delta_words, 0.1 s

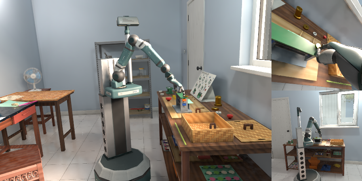R 317 374 1597, -12 99 5, 93 13 -35, 0, tips 32 78 94, 25 107 122, 5 40 64. Base. Camera 543, -1 20 98, 100 5 0

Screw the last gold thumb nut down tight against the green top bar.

R right 13 away 13 ccw 2t500500500i503500500m500501500 B500500500
